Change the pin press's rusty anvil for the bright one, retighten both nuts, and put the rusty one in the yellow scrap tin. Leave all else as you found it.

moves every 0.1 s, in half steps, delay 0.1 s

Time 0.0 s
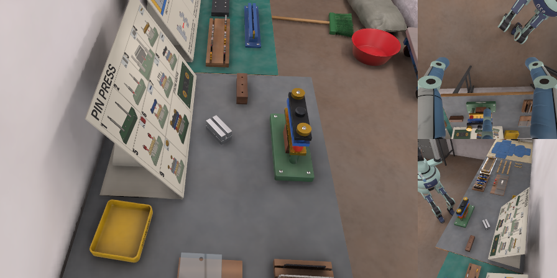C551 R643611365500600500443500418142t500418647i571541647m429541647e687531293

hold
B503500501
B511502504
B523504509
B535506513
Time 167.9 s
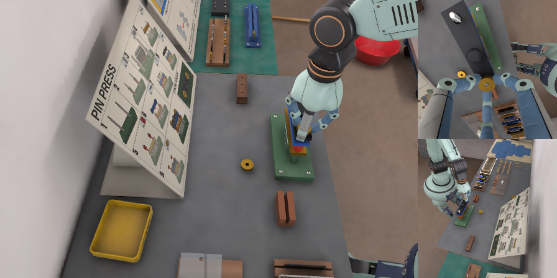C551 R552636369500600500546500411023t500479646i517509646m484510646e609531319

R500500500500610500500t500511495i486493492m515491491
R500500500500610500500t500513494i483492491m517489490
R500500500500610500500t500515493i481490489m519488488
R502500501499610502500i480490489m520487488
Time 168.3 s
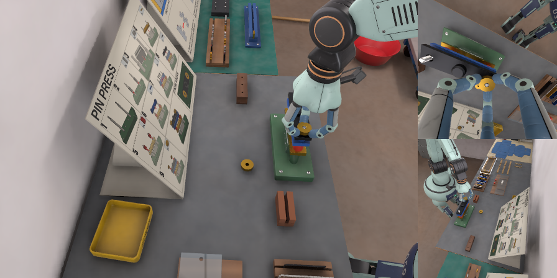C551 R552636369500600500465500406023t500479646i517509646m484510646e609531318

R502500501499608502500t500515493
R503500499498612499500
R503500499498610499500
R503500499500610500500
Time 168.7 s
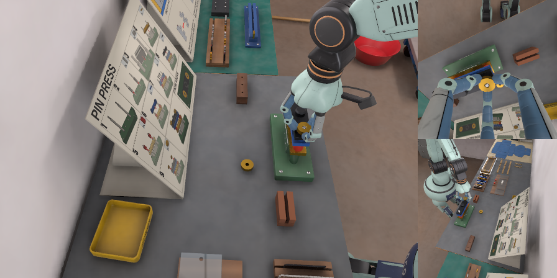C551 R552637369500600500407500462023t500480645i517509646m483510646e609531319

R503500499500610500500
R501500498498612499500
R501500498497610501500
R501500498499610502500
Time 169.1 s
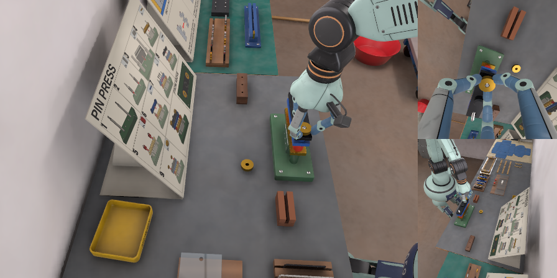C551 R552637370500600500410500544023t500480645i517510646m483510646e609531319

R501500498500608500500
R501500498498612499500
R501500498497610501500
R502500496499612502500
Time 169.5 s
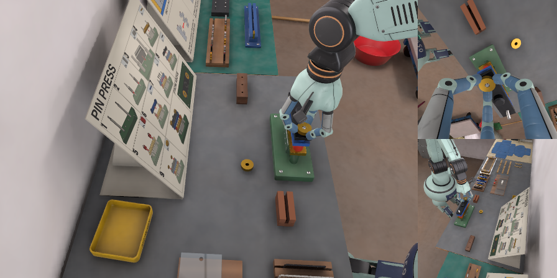C551 R552637370500600500472500596023t500480645i517510646m484510646e609531319

R502500496500608500500
R501500498498610499500
R499500497498612499500
R499500497500612500500
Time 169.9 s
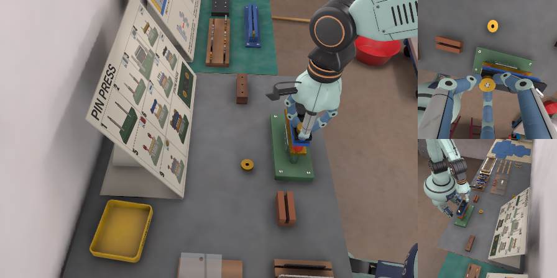C551 R553637370500600500552500586023t500480645i517510646m484510646e609531319

R499500497500612500500
R499500497499610502500
R501500498499608502500
R501500498500610500500
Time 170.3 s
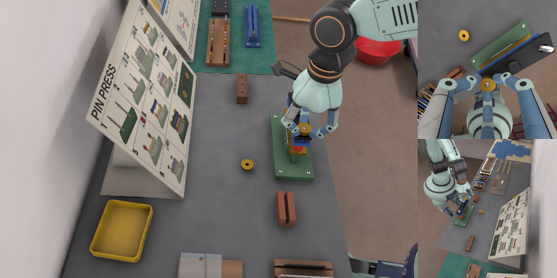C551 R553637369500600500598500518023t500480645i517509646m484510646e609531318

R498500499500610500500m519486488
R498500499500602500500t500511495i484493492m514489492
R500500500500568500500t500504499i494497498m505496498
R500500500500520500500t500499500i501500500m499501500
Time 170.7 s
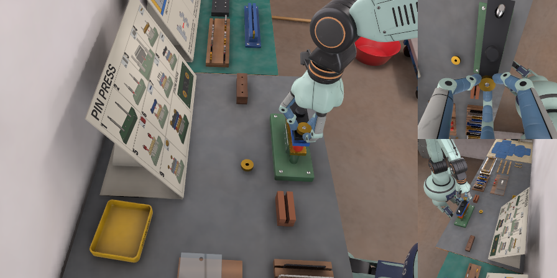C551 R553637369500600500587500451024t500479646i518509646m484510646e609531318

R500500500500462500500t500497500i503502500m498502500
R500500500500414500500t500497500i503502500m497502500
R500500500500394500500
R500500500500390500500
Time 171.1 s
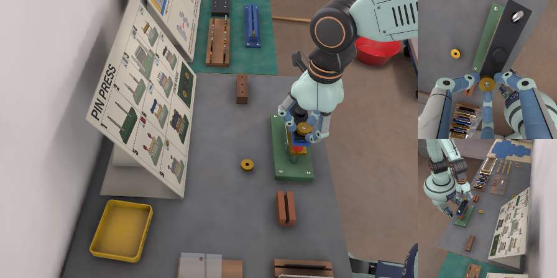C551 R553637369500600500600500501031t500476646i521511646m481512647e609531318

R500500500500390500500i502501500m497501500
R500500500500390500500t500499500m497501500
R500500500500392500500i501502500
R500500500500390500500t500499500i501501500
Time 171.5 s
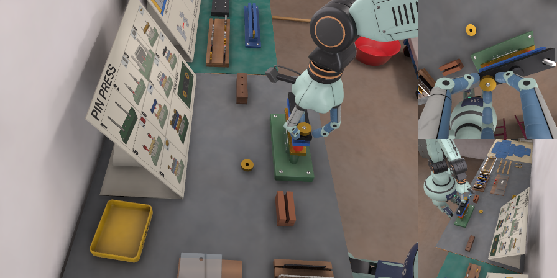C551 R553637369500600500566500575035t500475646i522512646m478513647e609531319

R500500500500392500500
R500500500502392501500
R500500500502392501500
R500500500500390500500t500499500
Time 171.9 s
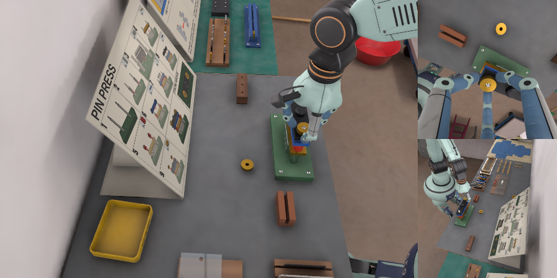C551 R553637369500600500490500599036t500474646i523513646m478513647e609531318

R499500502500392500500
R499500502501392498500
R500500500501388498500
R500500500500390500500
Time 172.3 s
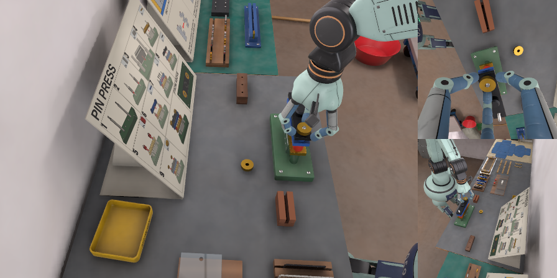C551 R552637369500600500420500560036t500473646i523513646m478513647e609531319

R500500500500388500500
R500500500500388500500
R500500500500390500500
R500500500502390501500
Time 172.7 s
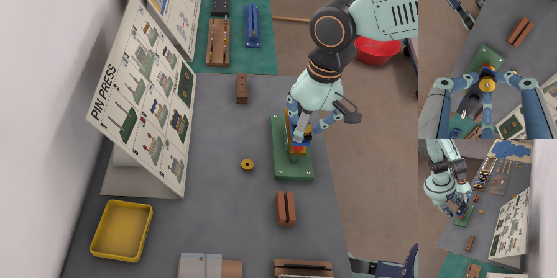C551 R552637369500600499402500481036t500473646i523513646m478513647e609531319

R500500500502390501500
R501500498501388498500
R500500500501390498500
R500500500500390500500
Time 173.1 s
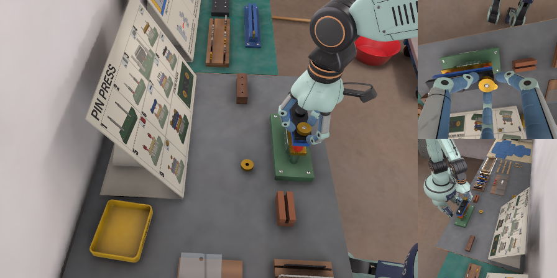C551 R552637369500600500449500414036t500473646i523513646m478513647e609531319

R500500500500390500500
R500500500502390501500
R500500500502392501500
R500500500500398500500t500504500i496498500m504497500
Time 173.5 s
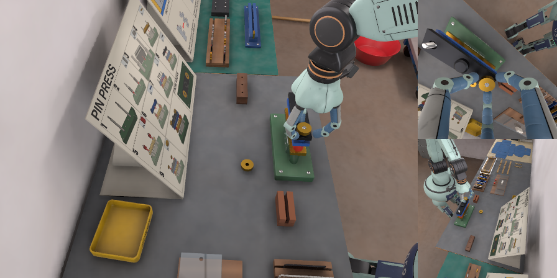C551 R552637369500600500530500404036t500473646i523513646m478513647e609531318

R500500500500434500500
R500500500500472500500i496498500m504497500
Rt500504501i496498500m504498500
Ri496498500
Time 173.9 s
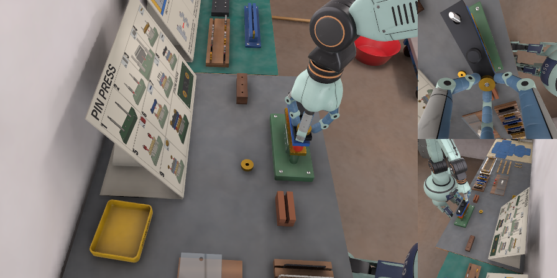C551 R552637369500600500557500418027t500477647i519511647m482510647e609531319

Rt500502499i496498498m504498498
Rt500508496i489493494m512493494
R500502500500508500500t500515492i481489489m519489488
R500500500500546500500t500516492i480488488m521488487
R500500500500586500500
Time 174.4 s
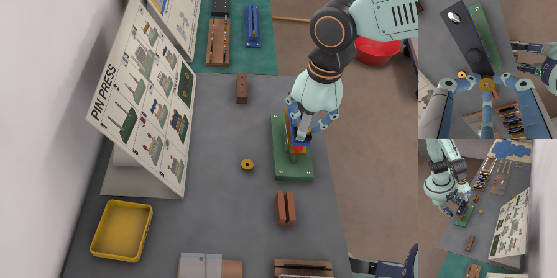C551 R552637369500600500552500414023t500479646i517509646m484510646e609531319

R500498500500606500500i480490489m519488489
R502498501500612500500
R502498501500612500500
R502498501500610500500
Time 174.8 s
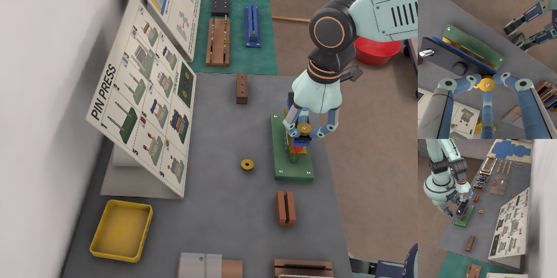C551 R552637369500600500475500403023t500480646i517510646m484510646e609531318

R501498498497610501500
R501498498497612501500
R503498499500610500500
R503498499500608500500
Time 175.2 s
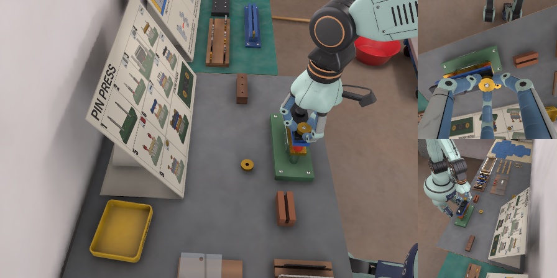C551 R552637369500600500412500453023t500480646i516510646m483510646e609531319

R503498499498610499500
R501498498498610499500m520487487
R501498498500612500500
R501498498499610502500
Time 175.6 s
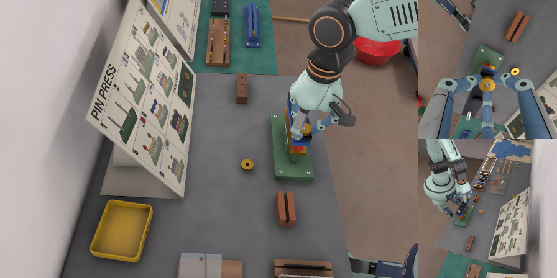C551 R552637370500600500406500534023t500480645i516510646m483510646e609531319

R501498498499612502500
R501498498498610499500
R502498496498608499500
R502498496499608502500
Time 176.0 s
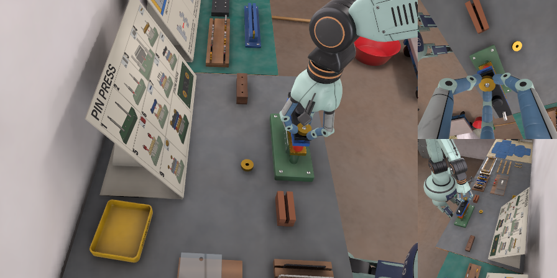C551 R552637370500600500462500593023t500480645i517510646m483509646e609531319

R501498498499610502500
R501498498500612500500
R499498497498610499500
R499498497499610502500
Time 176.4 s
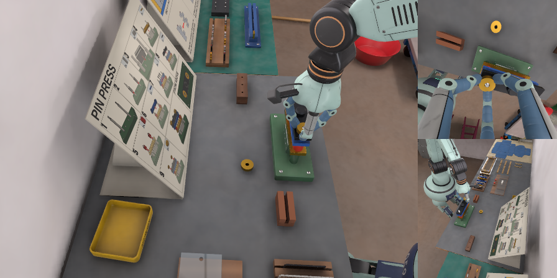C551 R553637370500600500543500590023t500480645i517510646m484510646e609531319

R499498497500610500500
R499498497500608500500
R498498499499610502500
R498498499499610502500
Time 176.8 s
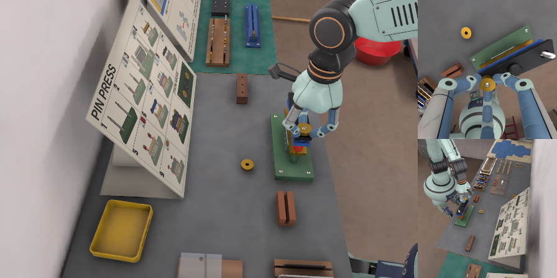C551 R553637369500600500596500528023t500480645i517510646m484510646e609531319

R498498499498610499500
R498498499498604499500t500511495i485491492m515490492
R500498500500568500500t500504499i495497498m505497498
R500498500502518501500t500499500i501501500m499500500
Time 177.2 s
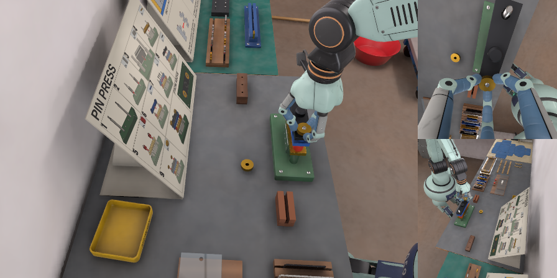C551 R553637369500600500588500453023t500479646i517509646m484510646e609531319

R500498500500462500500t500497500i502502500m497501500
R500498500500414500500t500497500i503502500m497501500
R500500500500392500500
R500500500500390500500
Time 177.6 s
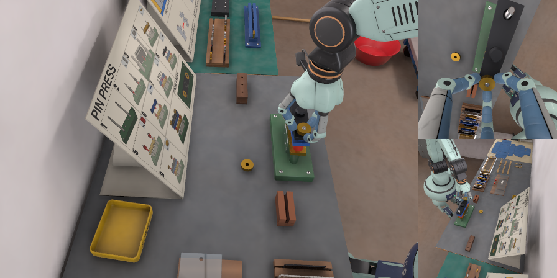C551 R552637369500600500599500490030t500476646i520512646m481511646e609531319

R500500500500390500500i502501500m498502500
R500500500500390500500t500499500m497502500
R500500500500390500500t500498500
R500500500502390501500i501501500
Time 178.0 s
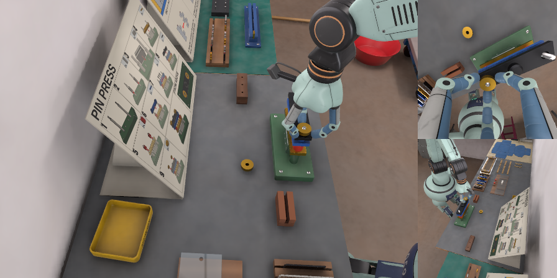C551 R552637369500600500575500567034t500475646i522512646m478513646e609531319

R500500500502390501500
R500500500500392500500
R500500500500390500500
R500500500500392500500
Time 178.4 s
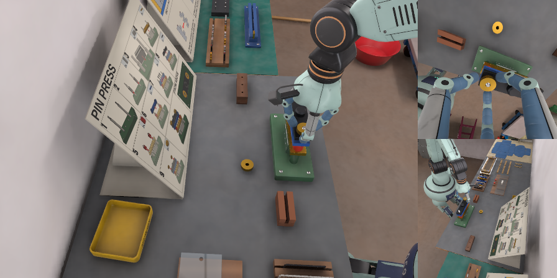C551 R552637369500600500500500600036t500474646i523513646m477513646e609531318

R500500500501390498500
R500500500501388498500
R500500500500390500500
R500500500500396500500t500504500i496498500m504498500
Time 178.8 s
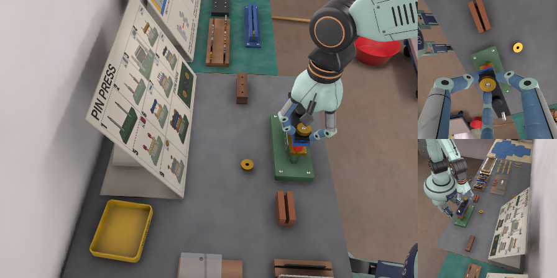C551 R552637369500600500426500568036t500474646i523513646m477513646e609531319

R500500500500432500500
R500500500500474500500t500504500i496498500m504498500
R500500500500494500500t500504500i496497500m504498500
Rt500504500i496498500m499500500
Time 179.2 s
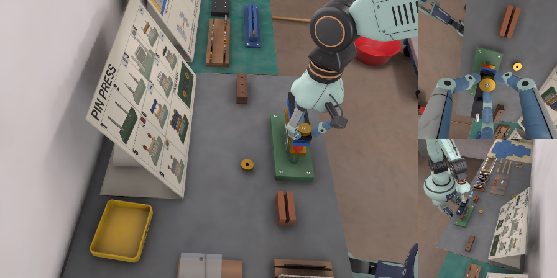C551 R552637369500600500405500532029t500478646i519511647m480511647e609531319

Rt500501500i497498499m503498499
Rt500506497i491495495m510494495
R500502500500508500500t500510495i486492492m517491492
R500500500500546500500t500511495i486492492m517491492
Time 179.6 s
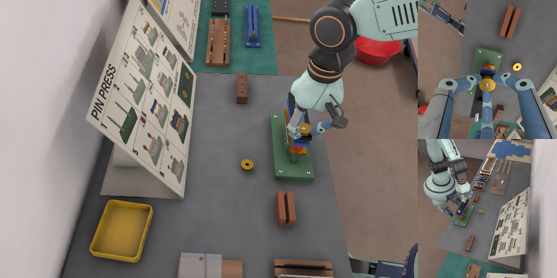C551 R552637369500600500406500534025t500480646i517510646m481510646e609531319

R500500500500586500500
R500500500500604500500i485492492m515490492
R501500498500610500500t500512494i482492490m517489490
R501500498499610502500t500514493i480491489m518488489
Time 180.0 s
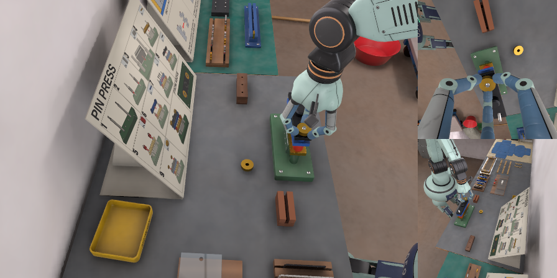C551 R552637369500600500453500588024t500481646i518509646m483511646e609531319

R501498498499608502500t500514493i479490488m519487488
R500498500498608499500
R500498500498608499500i479490488
R501498498500606500500
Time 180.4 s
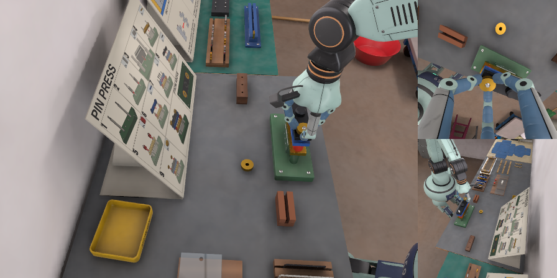C551 R552637369500600500531500595023t500481645i518509646m483511646e609531319

R501498498500608500500
R501498498500598500500
R501498498500584500500
R501498498500574500500i478492488m518486489
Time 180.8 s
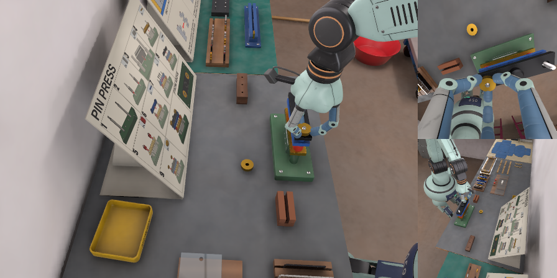C551 R552637369500600500587500550023t500481645i518509646m484511646e609531319

R501498498500566500500
R501498498500560500500
R501498498500554500500
R501498498500550500500
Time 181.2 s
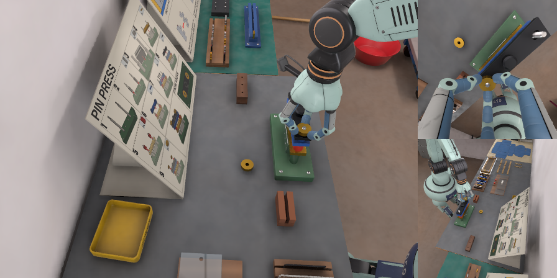C551 R552637369500600500600500506023t500480645i518509646m483511646e609531319

R501498498500548500500
R501498498499548502500
R501498498499548502500t500515493m517486489
R501498498500548500500
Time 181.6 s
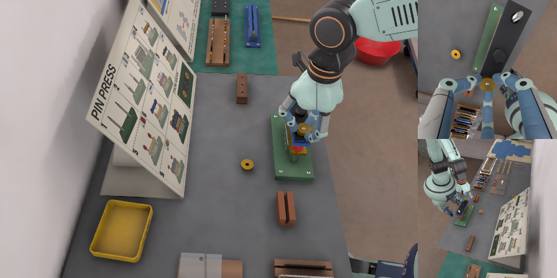C551 R552637369499600500595501470023t500480645i518509646m484511646e609531318

R501498498498544499500
R501498498498528499500i477494488m516485490
hold
hold
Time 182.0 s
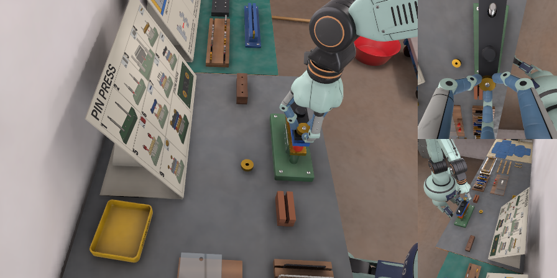C551 R552637369500600500587500450023t500480646i518508646m484510646e609531319

Rt500512495i483494492m512489493
Rt500504499i494498498m504496498
Rt500499500i501500500m499501500
Rt500497500i502502500m497502500
Rt500496500i504503500m496502500
Rt500493500i505505500m493503500
Rt500495500i505505500
